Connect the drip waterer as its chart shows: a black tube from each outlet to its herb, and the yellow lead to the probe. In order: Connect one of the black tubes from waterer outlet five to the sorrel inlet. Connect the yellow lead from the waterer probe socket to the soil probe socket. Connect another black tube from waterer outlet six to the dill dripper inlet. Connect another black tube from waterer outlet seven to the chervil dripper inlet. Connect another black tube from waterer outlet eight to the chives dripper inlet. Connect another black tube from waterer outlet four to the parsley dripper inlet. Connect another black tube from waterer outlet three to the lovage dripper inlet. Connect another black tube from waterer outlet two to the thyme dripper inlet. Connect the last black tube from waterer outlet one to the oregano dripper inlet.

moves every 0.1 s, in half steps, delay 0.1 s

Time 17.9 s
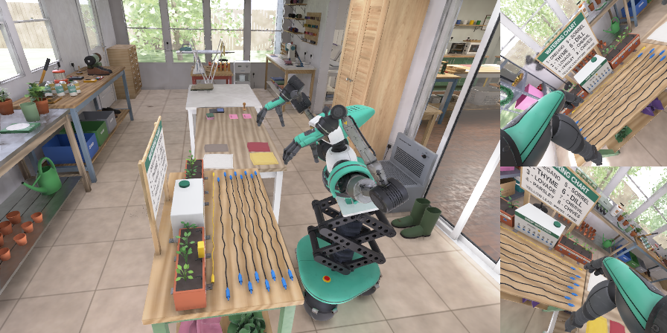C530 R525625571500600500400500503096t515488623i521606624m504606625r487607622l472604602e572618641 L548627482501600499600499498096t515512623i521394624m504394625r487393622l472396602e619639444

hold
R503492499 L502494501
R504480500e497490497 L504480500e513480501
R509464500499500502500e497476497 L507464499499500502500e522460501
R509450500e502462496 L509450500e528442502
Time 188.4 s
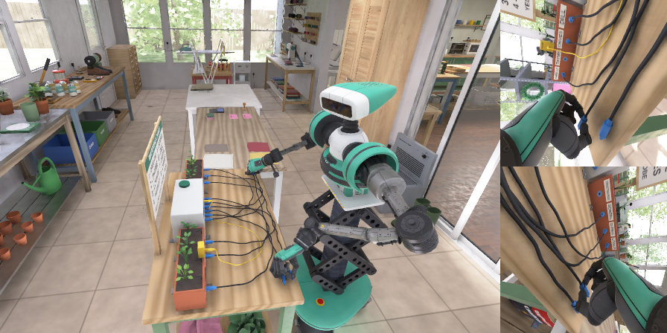C530 R506711600487579559403502476002t518533607i519558608m507544565r490540558l479540553e592675641 L535713417499579439600502501002t518466606i519442608m507457566r490460559l479460553e619633399

R531428503520502461500t501510495i502490494m500501498r500501498 L535422509492492455500t501491495i501509495m500499498
R539442502525502454500t501512494i502489493r499501499l500501499 L542436510490490445500t500490494i501510494m500499498r499499499
R539460496526500453500t501514493i502487492m500501499r499501499e413472498 L548458511490490445500t501487493i502512493m500499499l500499499
R533478491522498462500t501515492i502485491r500502499e407420521 L538480508494494455500t501486492i503513492m500499499r500499499
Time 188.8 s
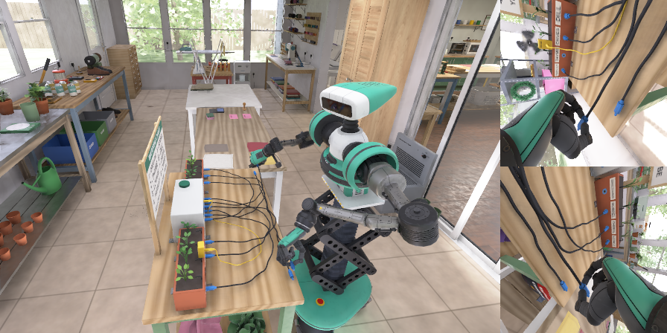C530 R514699601507572570406529480003t518534607i519558608m507545563r490541557l478542551e578674639 L543698419525571435596473507002t518466606i518442608m507456563r490458557l479459552e619642400

R521490492518498471500t502516491e415396527 L523492508495500467500t501485492i503514492r500499499
R516498494513500475500i500485490e431402517 L512498508496502474500r500499499
R511498485510496478500e438420500 L506498507498504479500t500488494i502511494
R490498445506482487500e429460472 L480498506503518493500t500493496i501506496r500499499
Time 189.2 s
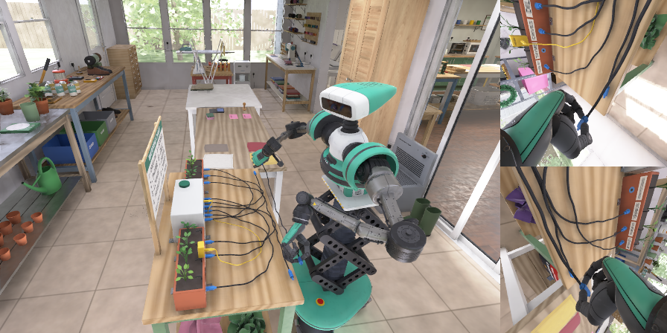C530 R519696599519560578415549483003t517534607i519558609m507545563r490543556l478542551e563655642 L548696420540562433588453509002t518466606i518442608m506455563r490457556l478459551e615654403

R463500398500464496500e419502441 L451496506509536509500
R450500369497454501500t502514492i503486491r499500500e417526421 L433496502513544519500i501507496
R447498366497452501500t502515491e427526414 L427498502517546521500t501491495i502509495
R446498368497452501500t502516491i503485490 L424498503517546521500t501490495i502510495
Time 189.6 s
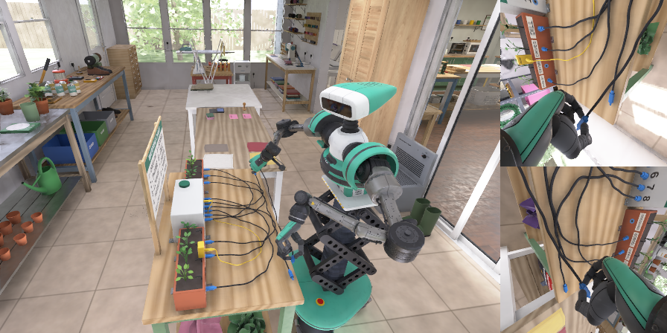C530 R511696578501559581423552463003t518534607i518557608m507545563r490543556l478542551e546657627 L537696421520568429589458484003t518466606i518442608m506455563r490457555l478459551e617648401

R445500370495452502500 L423496505516548523500t501488494i502512494
R445504370495452502500 L423500505518548524500t501487493i502513493
R445506370495450502500 L421502504521548523500t501485491i503514491
R445508370492450499500 L422506502524550520500
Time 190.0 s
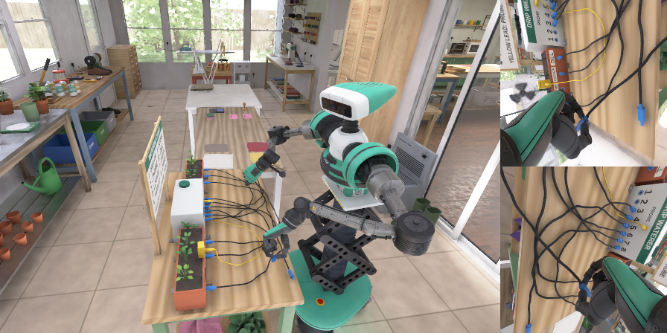C530 R498696551474560576440552439003t517534607i519557609m507545563r490543556l478542551e536660609 L521696422487576437583474451002t517466606i518442608m506455563r490457555l478459551e619639400

R444508371489448495500e473494433 L424508498527554519500e501522503
R445510374487448494500e478492437 L425508497530554520500e494560508
R446510377487448494500e484494438 L424510494530552520500
R444512376487448494500e489498433 L422510493530552520500
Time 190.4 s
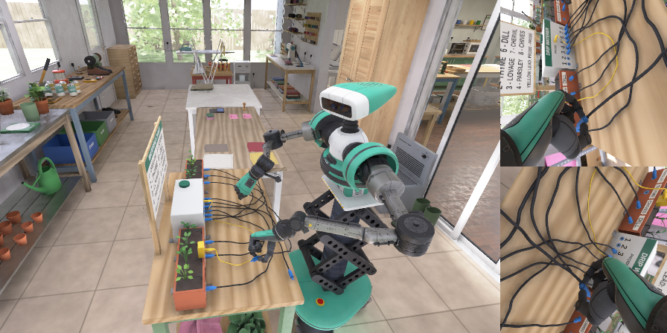C530 R486699523452565559468549419003t517534607i519557609m507545563r490543556l478542551e531658594 L504699423459583462562495421002t516466606i519442608m506455563r490457555l478459551e617650401

R442512377487448494500e490496430 L421514495530552520500t502487493i502513492
R443516379487450494500e494496427 L425516497530552520500
R443512388487452494500 L428516498527550519500t503486492i503514491
R446512416489464495500 L435512499519536515500
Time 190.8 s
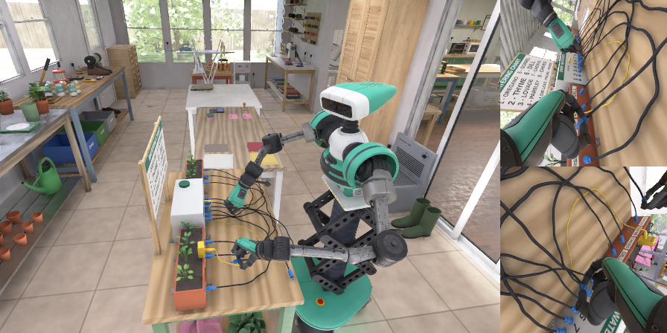C530 R474702497439571535501544410003t517534607i519557609m507545563r490543556l478542551e530657577 L488702423441580498529520406002t516466606i518442608m506455563r490457555l478459551e600669411

R450512446492478499500 L442514498511520509500
R453514472 L449514497503508503500t502487493i503513492
R456512486 L456514495499502502500t502486493
R469510497 L471510496t502487493
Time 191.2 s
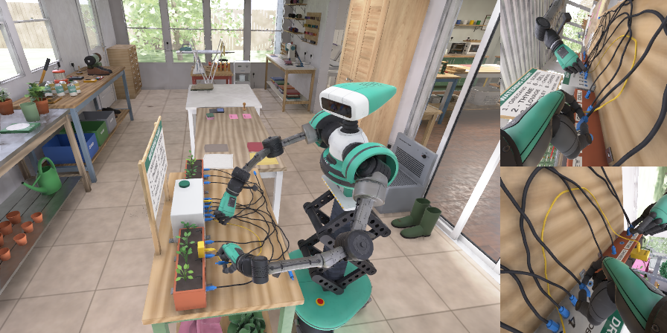C530 R464705487436573524514541410003t517534607i519557609m507545563r490543556l478542551e531655567 L475705423437576513514528405002t517466606i518442608m506455563r490457555l478459551e583671419

R485506500 L488506497t501488494i502512493
Rt503515492i502486491 Lt501490495i502511494
Rt502510495i501490494 Lt501494497i502507496
Rt502507496i501492495
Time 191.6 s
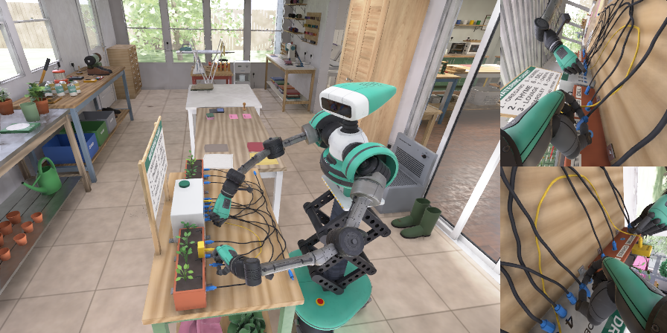C530 R461706486436573523514541410003t518534607i519557609m507545563r490543556l478542551e531655566 L473706422437576512514527405002t517466606i518442608m506455563r490457555l478459551e581670420

hold
hold
Rt500508496i501493496
hold
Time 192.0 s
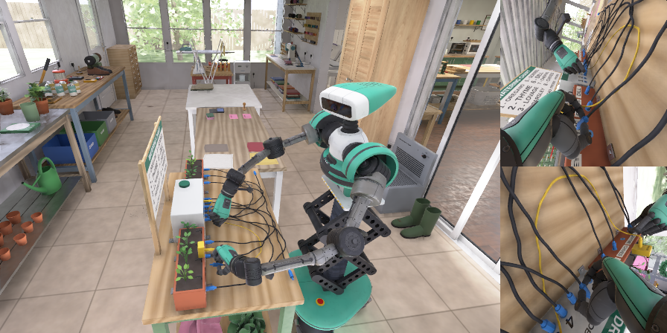C530 R461706486436573523514541410003t519533607i519557608m507545563r490543556l478542551e531655566 L473706422437576512514527405002t517466606i519442608m506455563r490457555l478459551e581670420

R500506500501498498500 L500506500501500498500
R502520496501498494500 L498522499502500496500
R501532494501498492500 L494536499501500494500
R499534493501498492500e504494476 L493538501501500494500
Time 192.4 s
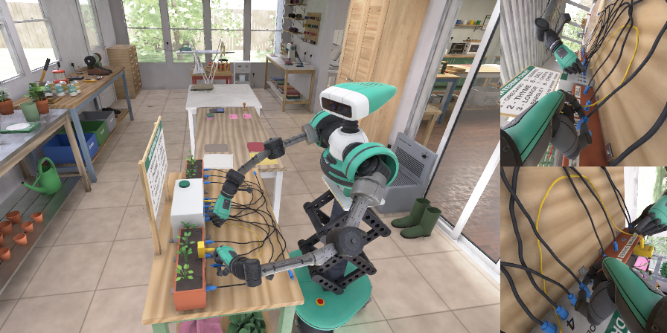C530 R461709486438575523516541410003t518533607i518557608m507545563r490543556l478542551e532656563 L473709422438577513515528405002t517466606i519442608m506455563r490457555l478459551e579670421

R495528496501498494500e503486479 L494530499
R493514497499500497500i502492496e500486485 L492518499
R495506498e500490489 L490508498
R493500497e500490491 L491502500
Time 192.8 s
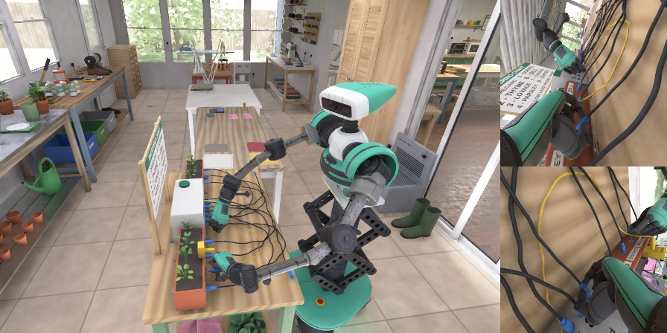C530 R460714485440577523518540410003t518533607i519557608m507545563r490543556l478542551e532653560 L471715422440579513516528405002t517466606i519442608m506455563r490457555l478459551e575669424

R492500499e500490491 L491498500
R494500499e499492493 L494498499
R494498499e501492494 L494498499
R494498499e501490494 L494500499
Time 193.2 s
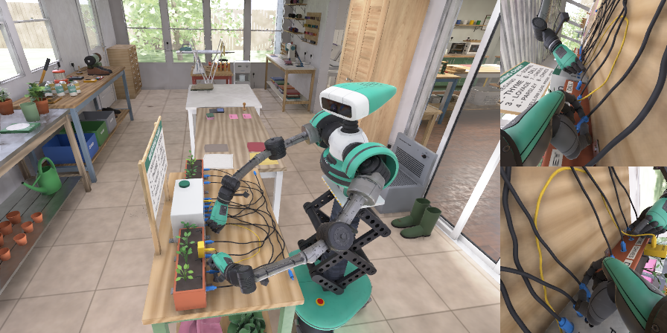C530 R459714484440577523518540410003t518534607i520557608m507545563r490543556l478542551e532652558 L469714422440579513516527405002t517466606i519442608m506455563r490457555l478459551e573668425

R496498500503498503500 L494498499503500503500
R495498498513496510500 L495496498511498509500
R495498498519494515500 L495494496517494516500t501493497
R495496498518492519500t500509495i500491495 L496492494518492519500t501492497i501508496
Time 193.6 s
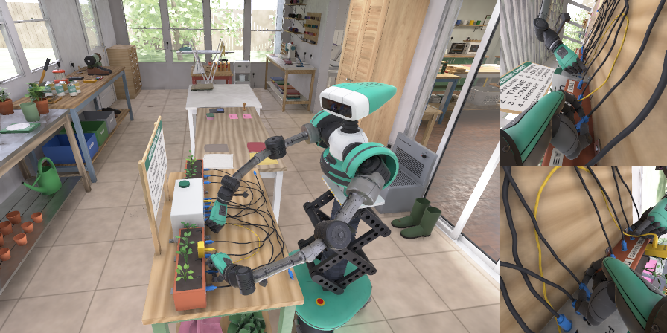C530 R458714484436573526517546413003t519533607i520557608m507545563r490543556l478542551e533650555 L468714422436576516515533407002t518466606i519442608m506455563r490457555l478459551e572669426

R495496498506492516500t500511494i501490494 L496492494505494518500t501490496i501510495
R491496500482494510500t500513493i502488493 L493492497484496510500t501489495i501511494
R493496501472496503500t500514492i503487492 L494494499473496505500t501487493i501513492
R492496503479498502500t499516491i503486491 L494496499481498502500t501486492i501515491
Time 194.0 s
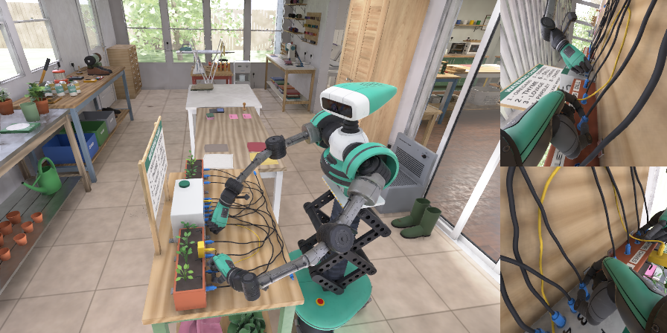C530 R457713484429567521517545413003t519533607i518557608m507545563r490543556l478542551e531652562 L467713421429569512515532406002t518466606i520441608m506455563r490457555l478459551e577672425

Ri503485491 L496498498t501484491i502516490
hold
hold
R494496504t499519489i503483489 L494500499t503482490i502518488
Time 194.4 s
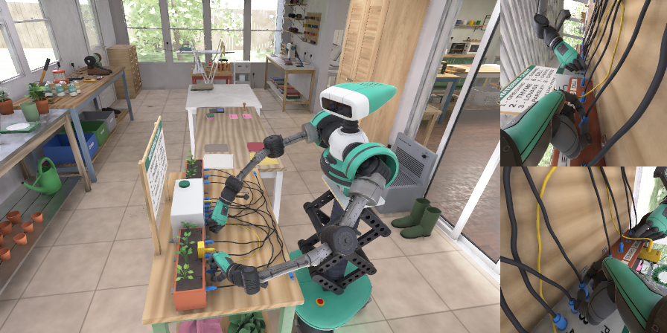C530 R457713484429568517517541410003t520533607i519557608m507545563r490543556l478542551e530652564 L467712421428569509515527405002t517465606i520442609m506455563r490457555l478459551e577672424

R491496505t500524485i504479485 L491500500t503477486i503522484
R488496503t501524484i504478484 L490498498t503476485i504523483
R486496502500500500500i505477483 L488500497500498500500t503476484
R483498503t501525483 L486500496
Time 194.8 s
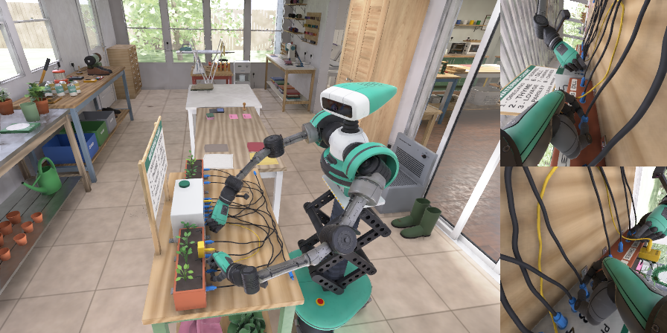C530 R456712484429568516518540410003t519534607i519557608m507545563r490543556l478542551e530652563 L467712421428569509515527405002t518466606i519442609m506455563r490457555l478459551e576672425

R480498504 L485500495
L483500494
R480500504
R479500503 L485502495
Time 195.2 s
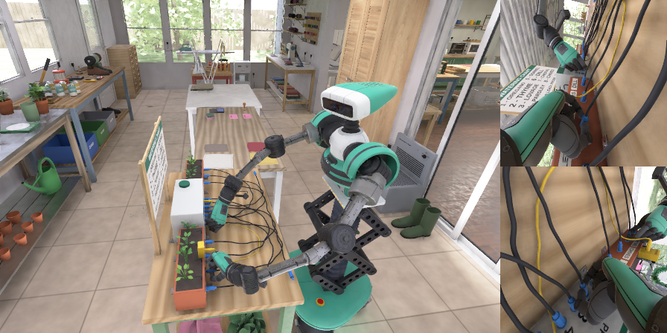C530 R456712484429568516518540410003t520534607i519558608m507545563r490543556l478542551e531652562 L466712420428569509515528405002t519465606i519442608m506455563r490457555l478459551e575671426

R478498505 L485502495
L487502494
R484498506
R482498505 L487502494
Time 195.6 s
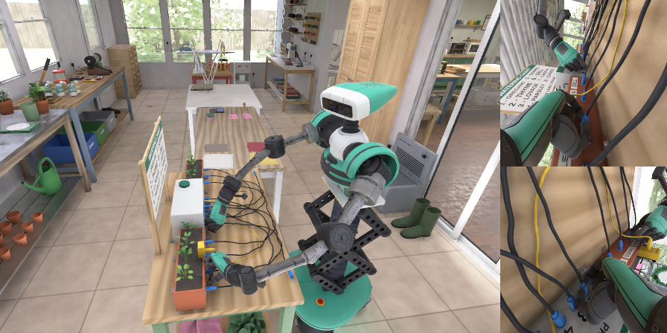C530 R455712484429568516518540410003t520534607i519558608m507545563r490543556l478542551e531652561 L465712420428569509515528405002t519465606i519441608m506455563r490457555l478459551e573670426

hold
hold
R480498504 L486502496
hold
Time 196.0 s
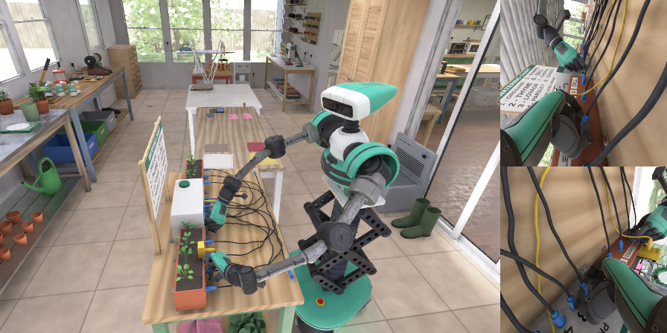C530 R455712483429568516518540410003t520534607i519558608m507545563r490543556l478542551e531652561 L465712420428569509515527405002t519465606i519442608m506455563r490457555l478459551e573670426

hold
R490498502t500519488i503482488 L493500497
R500498500t500507497i501493497 L497498501t500482490i503517488m500501503r500501502l500501501
Rt500499500i499500500 L497498501t499495497i501504496m500502507r500502506l501501503
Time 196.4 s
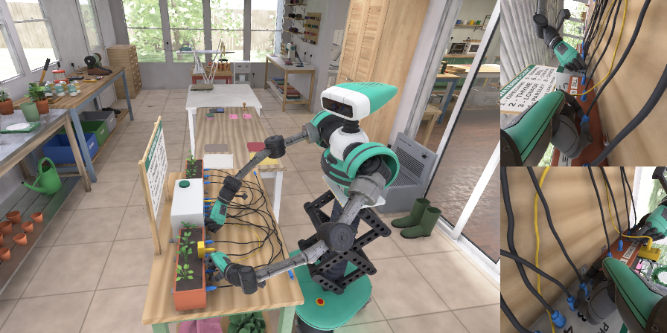C530 R455712483428568516518540410003t521534607i519557608m507545563r490543556l478542551e531652562 L465712420428569508515527405002t519465606i519442608m506455563r490457556l478459551e574671426

R500498500t500499500i499501500 L497498501t498506500i499493499m500501507r500501506l501502507
R502494501t500498500i500502500 L502496501t498507500i499492499m500500506r500502508l500501505
R508492501t500497500i500503500 L506490501t498508501i498491500m500500506r500501507
R519482502t499494499i499507499m500500502r500499501l500499501 L515484500t499503501i499497501r500501505l500500502
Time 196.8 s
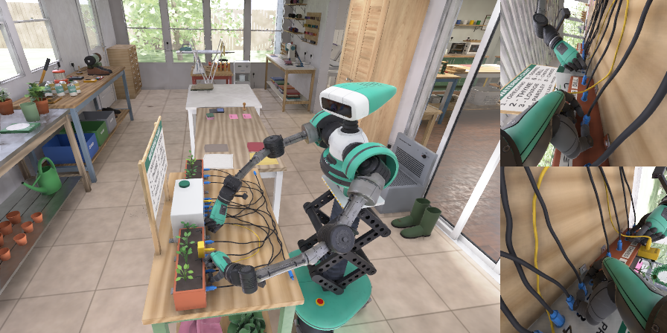C530 R455711483429568516518540410006t521531607i518560608m507545563r490543556l478542551e530652563 L465711420428569508516527405011t517472606i518434607m506457572r490460565l478461557e576672425

R531470505t498496500m500499506r500499502l500500503 L523476504r500500502
R551450508m500498507r500498506l500499503 L540462505i500500501r500500499l500500502e554504468
R567434513t498500500m500499507r500499504l501498506 L554446507r500500499l500500501e572500458
R578424518m500500505r501497504l501499503 L564436509
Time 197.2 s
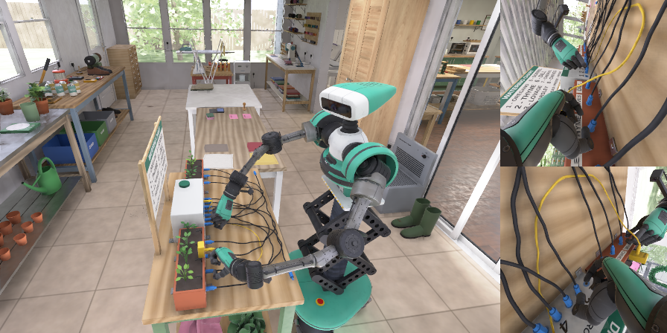C530 R465702484428568516518540410012t519527607i517566608m507543570r490541561l478540555e528648573 L472704421428569508516527405012t517473607i517434608m506457575r490460566l478461559e587673419

R579428529501504498500m500500504r501498503l500500503 L568436511500500500500l501500501
R568448559497518501500r500499503l500500502 L570444510501496498500
R555472591492534503500 L568454509501490498500i500501499
R544492615487546505500r500501502l501499502 L566472510500474496500
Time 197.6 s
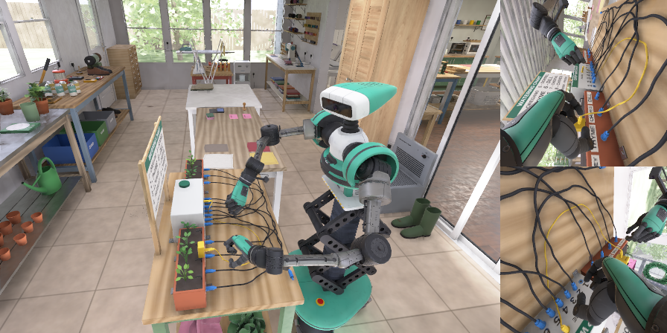C530 R479691496429567522507537408012t518527607i517566608m507543574r490539564l478540558e527646588 L487693423429570505520527406012t517472607i517433608m506457575r490460566l479461560e605670411

R538500625485548504500 L563488511498460490500e603440461
R535504626485548504500r500501501 L560498512498454490500e595422464
R534506623487548505500 L558502513498454490500e579428477
R532506618487548505500 L557506515500456491500e566452490
